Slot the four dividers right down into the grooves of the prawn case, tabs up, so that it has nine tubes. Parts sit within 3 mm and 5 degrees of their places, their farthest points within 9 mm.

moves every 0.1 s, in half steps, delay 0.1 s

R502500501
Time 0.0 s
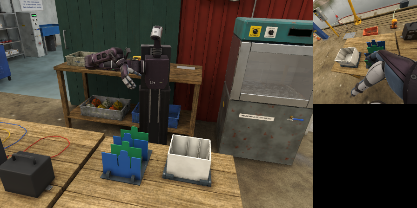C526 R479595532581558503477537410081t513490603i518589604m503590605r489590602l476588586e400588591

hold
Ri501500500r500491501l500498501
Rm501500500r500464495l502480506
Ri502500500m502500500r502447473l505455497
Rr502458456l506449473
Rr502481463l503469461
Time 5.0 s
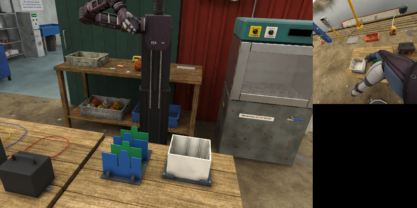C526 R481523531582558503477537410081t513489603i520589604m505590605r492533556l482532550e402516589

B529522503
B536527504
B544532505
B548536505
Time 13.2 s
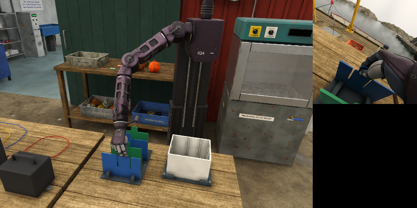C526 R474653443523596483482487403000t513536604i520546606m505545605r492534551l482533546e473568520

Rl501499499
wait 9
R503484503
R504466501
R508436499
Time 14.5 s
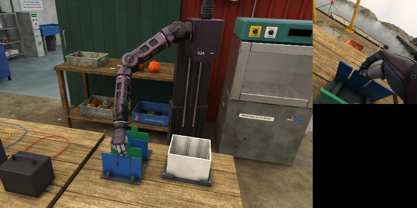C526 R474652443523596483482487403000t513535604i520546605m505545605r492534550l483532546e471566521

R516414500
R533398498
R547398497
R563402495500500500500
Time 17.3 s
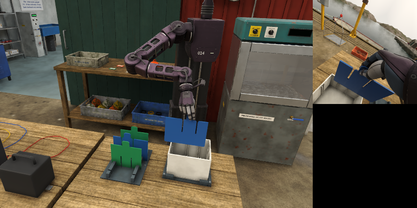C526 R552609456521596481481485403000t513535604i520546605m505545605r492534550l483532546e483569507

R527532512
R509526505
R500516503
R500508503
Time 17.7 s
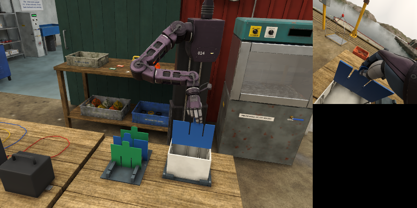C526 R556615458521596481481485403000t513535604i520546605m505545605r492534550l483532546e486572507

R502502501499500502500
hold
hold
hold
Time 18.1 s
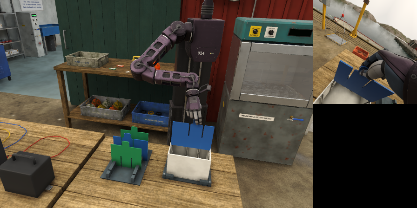C526 R556616458521596480481484403000t513535604i520546605m505545605r492534550l483532546e486573507

R502502501
R502506501501502498500
R502510501
R502510501
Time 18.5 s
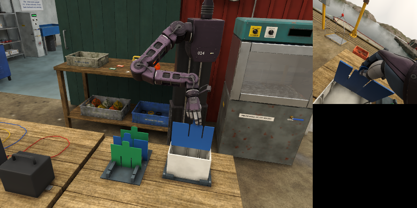C526 R556617458521596481480485403000t513535604i520546605m505545605r492534550l483532546e486573508

R502510501
R502510501
R502510501
R502510501
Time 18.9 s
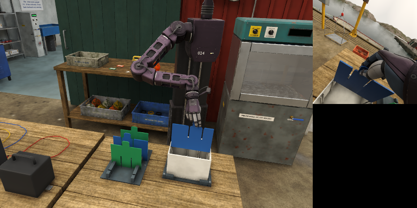C526 R556620458521596481480485403000t513536604i520546605m505545605r492534550l483532546e486574508

R503512503
R503512503
R502510501
R500506503502500501500
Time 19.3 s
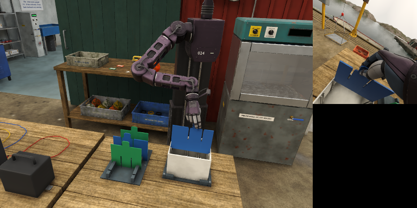C526 R556622458521596481480485403000t513536604i520546605m505545605r492534550l483532546e487575509

hold
hold
hold
R500518500
R500540500
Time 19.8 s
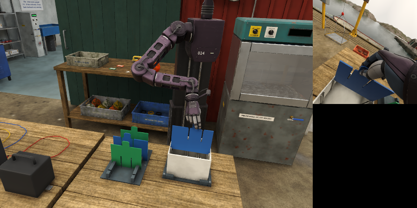C526 R556622458521596481480485403000t513536604i520546605m505545605r492534550l483532546e487575509

R499568502e512520510
R499588502e515528513
R499598502e521534515
R499596502e524534517
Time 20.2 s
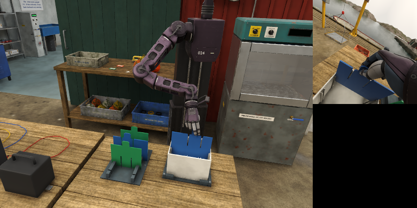C526 R556635458521596481480485403000t513536604i520546606m505545605r492534550l483532546e490581511

R499580502e523528513
R497560503e518522510
R497542503e512516507
R499528502e509510505
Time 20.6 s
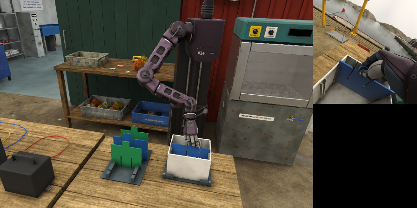C526 R556649458521596481480485403000t513536604i520546606m505545605r492534550l483532546e494585513

R499518502
R499512502
R499508502
hold
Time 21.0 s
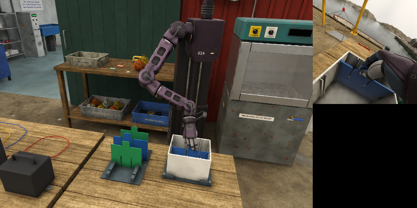C526 R556652458521596481480485403000t513536604i520546605m505545605r492534550l483532546e495586514

hold
R499504502t503521490i497488495m499489494l499500500
R499502502t501500500i500499500m500499500l500500501
R499500502t500498500i500502500m500502500l501500500
R502494501t499496500i500504500m500504500l501500500
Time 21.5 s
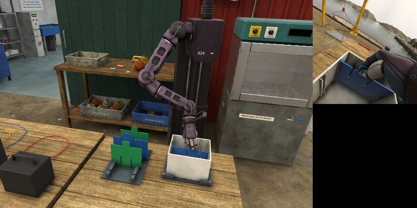C526 R556652458521596481480485403001t514533605i520547606m506547606r492534550l483532546e494586514

R502478501t499490499i500510499m500510499r500500501l500500501
R499458502499500502500t499489499i500509499m499510499r500500502
R482442506501500508500t500493500i500505500m499505500
R463436514503500515500r500500502l500500501e459460493
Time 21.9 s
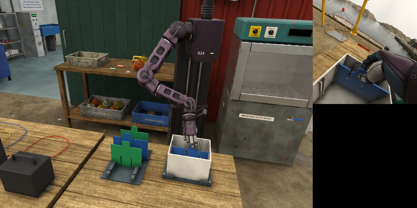C526 R554645458519596481481485403021t513524604i520557605m505557605r492534552l482532547e491583513

R435450522505500525500i500499500l500500501e453454498
R413468530507500532500r500500502l500500501
R402484534509500536500l500500501
R400490534509500536500r500500502l500500501
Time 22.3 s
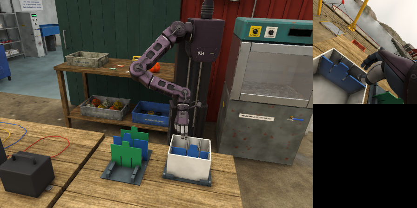C526 R537637464499599486483486402020t513523604i520555605m505556605r492534554l482532548e481574515

R399496531507500532500
R399498528507500529500l500501501
R396500529507500529500e457456527
R398502527507500526500e461454525
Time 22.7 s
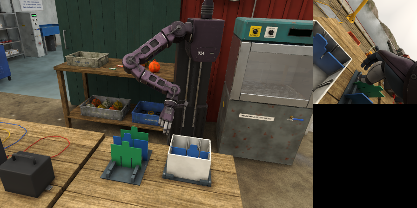C526 R515637470478597491486488402020t513523604i520555605m505556605r492534555l482533549e472566521

R397504524506500528500
R396506526507500529500
R396508526507500529500
R399512523507500529500
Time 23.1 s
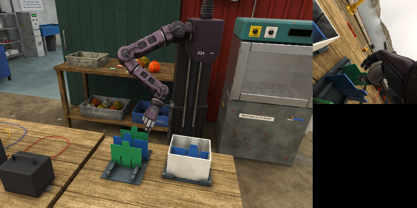C526 R493638475459591495489490401020t513523604i520555605m505556605r492534555l482533549e466559526

R405518521506500528500
R418520518505500525500
R440524513505500519500
R462526508503500513500
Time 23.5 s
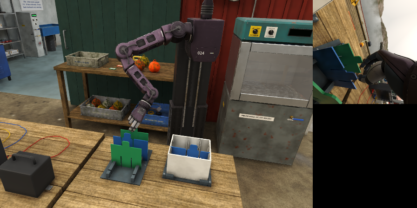C526 R475642479444583499491492401020t513523604i520555605m505556605r492534555l482533549e464557530

R483520504
R496510502500500503500
R503504500
hold
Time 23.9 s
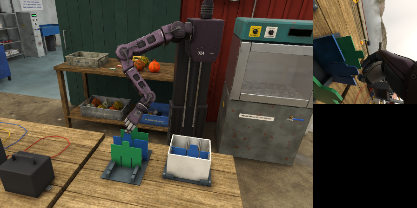C526 R473645479442582499491492401020t513523604i520555605m505556605r492534555l482533549e465559529

hold
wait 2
R502516501t500504500i500496500m500495500
R500534500
R501540498t500504500i500495500m500495500
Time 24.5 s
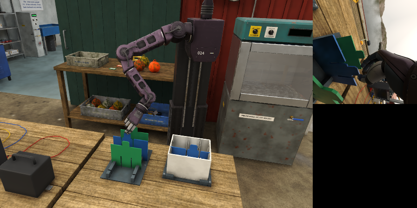C526 R473647480442581499491492401016t513525604i520554605m505554605r492534555l482533549e466561529

R501534498t500504500i500495500m500495500e513520487
R503524500i500495500m500495500
R503514500t500504500i500495500m500495500
Rt500504500i500495500m500495500
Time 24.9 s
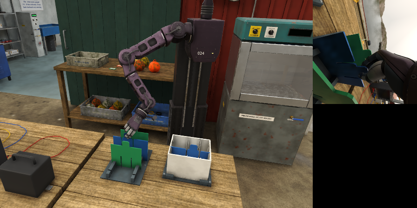C526 R473653479442581499491492401006t513529604i520548605m505547605r492534555l482533549e468564527

R503504503t500504500i500495500m500495500
Rt500506498i499496498m500497498
Rt503522490i497490495m499491494r500501498l501500499
R501500498t506535478i495483490m498485489r500500497l501500498
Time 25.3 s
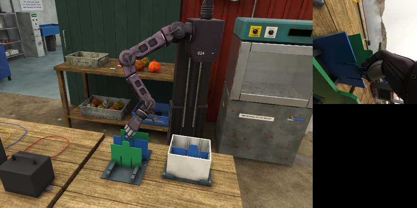C526 R473654479442581499491492401000t513531604i520544605m505544605r492534555l482533549e468565527

Rt506537475i495481489m498482488
Ri495480489m498481488r500500498l500500498
Rr500500498l500500498
Rr500500498l501499498
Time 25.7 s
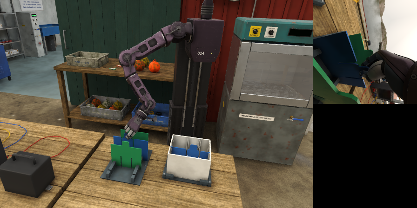C526 R473654479442582499491492401000t513534603i520544605m505544605r492534552l482533547e468565527

Rm498481487
Rt506535477
hold
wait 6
R502484501
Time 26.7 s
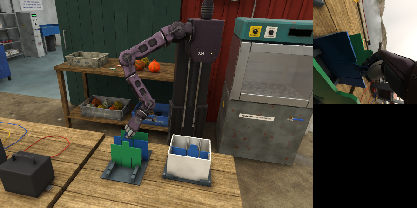C526 R473654479442582499491492401000t513534603i520545605m505544605r492533550l483532545e468565527

R504468501
R508444499500498500500
R514424499500496500500
R527412496500490500500
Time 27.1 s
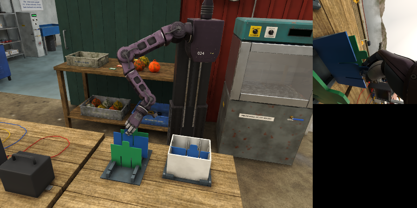C526 R474644479442582498492492401000t513534603i520545605m505544605r492533550l483532545e464558529

R541410495500484500500
R551416495500476500500
R554424498500470500500
R550438502500466500500
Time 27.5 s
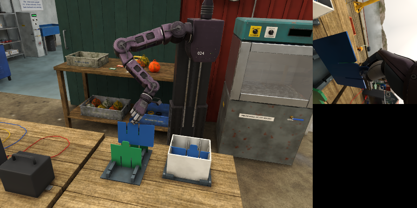C526 R483627478443582489508492401000t513534603i520545605m505544605r492533550l483532545e461549532

R543450504500464500500
R535462505500464500500
R532468505500464500500
R528474507500464500500
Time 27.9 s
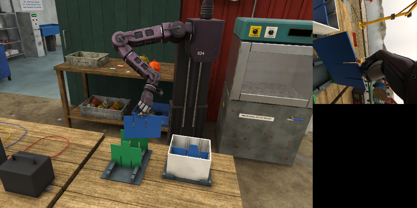C526 R490619478448582476532492406000t513534603i520545605m505544605r492533550l483532545e458542536

R526476509500464500500
R522480508500468500500
R519484508500472500500
R513488506500476500500
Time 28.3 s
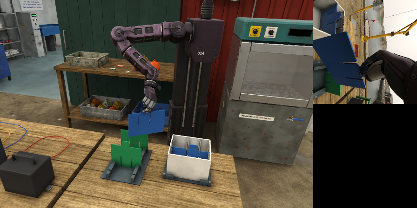C526 R495615480454581464553493416000t513534603i520545605m505544605r492533550l483532545e457537540

R512492505500482500500
R507494501500490500500
hold
R503498500
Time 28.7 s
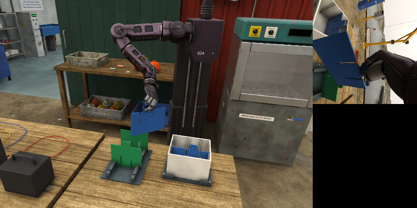C526 R496613480458581460560493420000t513534603i520545605m505544605r492533550l483532545e456535541

hold
hold
R507494504500488500500
R513490506500476500500
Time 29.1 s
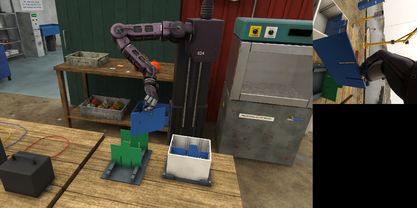C526 R497613480459581459562492422000t513534603i520545605m505544605r492533550l483532545e456534542

R521484509500464500500
R525482510500456500500
R527482512501448498500
R527482512501444498500
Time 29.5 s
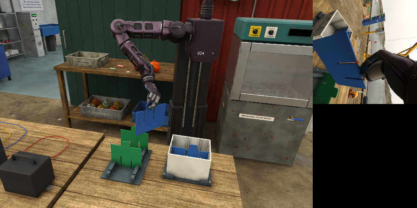C526 R501610482472581449582492444000t513534603i520545605m505544605r492533550l483532545e456528545

R525484510500448500500
R524488509498454499500
R521490506500460497500
R515494504502470501500e496526533
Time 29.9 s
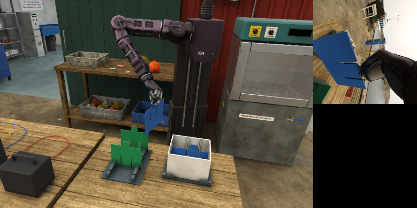C526 R506607484492581442596491474000t513534603i520545605m505544605r492533550l483532545e456527550

R512496502502478501500e498534534
R514496501500484500500
R517494498498484499500
R514496499500484500500
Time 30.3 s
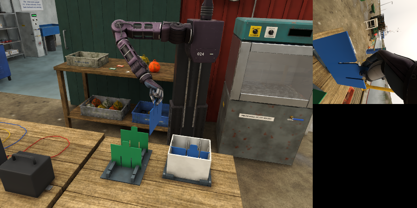C526 R508607484499582442599492487000t513534603i520545605m505544605r492533550l483532545e456532554

R511494499500486500500
R510496500500486500500
R512496502500484500500e504518508
R517496501500472500500e502518494
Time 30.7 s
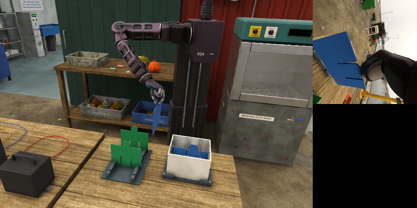C526 R510607485505581442600492498000t513534603i520545605m505544605r492533550l483532545e456534555

R524494502502454501500e500504469
R533494501502442501500e501496442
R537498496501440498500
R539500493501440498500
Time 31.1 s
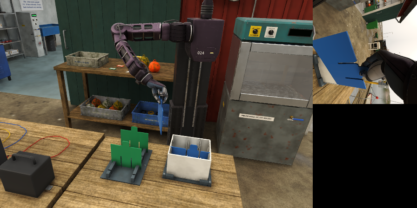C526 R516606485525582448594492533000t513534603i520545605m505544605r492533550l483532545e456535546

R540500492500438500500
R544502490502438501500
R549504488502440501500
R555506483502440501500
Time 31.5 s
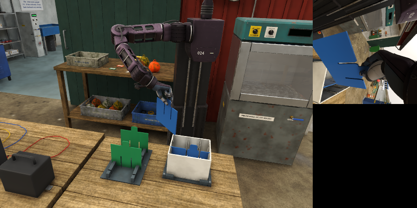C526 R525606483545582464571492570000t513534603i520545605m505544605r492533550l483532545e460535527

R561506480500440500500
R571508473502438501500
R583508468502440501500
R594512461502444501500
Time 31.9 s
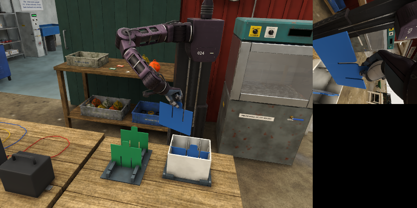C526 R538608479555582487536491593000t513534603i520545605m505544605r492533550l483532545e473538504

R601514456500450500500e618514390
R589522461499460502500
R570528472499474502500
R540532486499488502500
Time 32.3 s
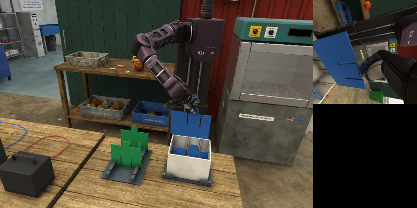C526 R556613471556583504508490599000t513534603i520545605m505544605r492533550l483532545e495541486

R517530496500496500500
R502520501
R500510503
R503502503
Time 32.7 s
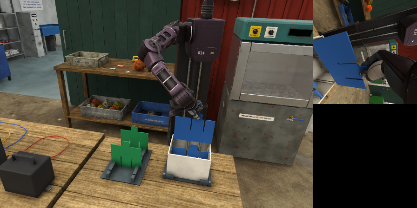C526 R558617470556582505506490599000t513534603i520545605m505544605r492533550l483532545e499545485

hold
hold
hold
hold
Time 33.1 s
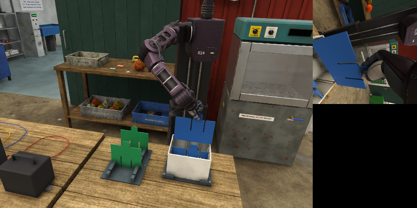C526 R558618470556583505506490599000t513534603i520545605m505544605r492533550l483532545e499545485

hold
R500500503
R497502503499498502500
R493506505
R495506506
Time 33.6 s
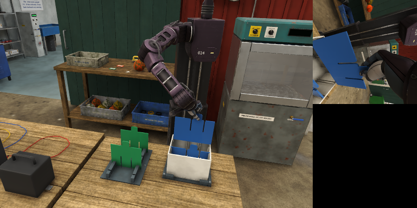C526 R557618470556583505505491599000t513534603i520545605m505544605r492533550l483532545e499545485

R496508505
R500510503
R503512503
R503510503
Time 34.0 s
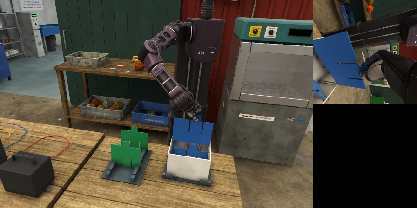C526 R557620471556583505505491599000t513534603i520545605m505544605r492533550l483532545e499547485

R502510501
R502510501
R502510504
R500510503
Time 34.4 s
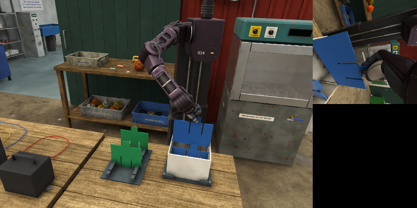C526 R557622471556583505505491599000t513534603i520545605m505544605r492533550l483532545e500548485

R500508503
hold
hold
R499520502
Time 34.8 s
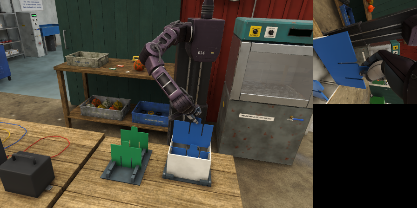C526 R557623471556583505505491599000t513534603i520545605m505544605r492533550l483532545e500549485

R500540500
R502568501
R500590503
R500600503499500502500
